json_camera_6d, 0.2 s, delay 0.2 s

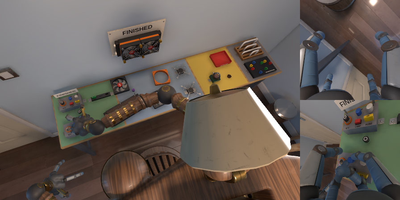R -474 146 1118, -70 1 72, 59 58 56, 0, tips 0 -45 179, 17 1 179, 0 -26 113, -18 1 179. L -563 521 1170, 6 19 98, 27 94 -20, 195, tips 0 110 179, 110 0 179, 0 -110 179, -110 0 179. Base. Camera 2048, 7 -39 -92
{"right": {"position": [-0.474, 0.146, 1.118], "rotation": [0.407, -0.817, 0.407, 0.591, 0.576, 0.565], "gripper": 0.000, "thumb": [0.000, -0.045, 0.179], "index": [0.017, 0.001, 0.179], "middle": [0.000, -0.026, 0.113], "ring": [-0.018, 0.001, 0.179]}, "left": {"position": [-0.563, 0.521, 1.170], "rotation": [0.961, -0.278, -0.005, 0.271, 0.942, -0.199], "gripper": 0.195, "thumb": [0.000, 0.110, 0.179], "index": [0.110, 0.000, 0.179], "middle": [0.000, -0.110, 0.179], "ring": [-0.110, 0.000, 0.179]}, "base": [0.000, 0.000, 0.000]}

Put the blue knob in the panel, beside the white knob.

{"right": {"position": [-0.475, 0.150, 1.127], "rotation": [0.407, -0.818, 0.407, 0.590, 0.575, 0.566], "gripper": 0.000, "thumb": [0.000, -0.045, 0.179], "index": [0.011, 0.000, 0.176], "middle": [0.000, -0.026, 0.113], "ring": [-0.011, 0.001, 0.176]}, "left": {"position": [-0.563, 0.521, 1.170], "rotation": [0.961, -0.278, -0.005, 0.271, 0.942, -0.199], "gripper": 0.195, "thumb": [0.000, 0.110, 0.179], "index": [0.110, 0.000, 0.179], "middle": [0.000, -0.110, 0.179], "ring": [-0.110, 0.000, 0.179]}, "base": [0.000, 0.000, 0.000]}
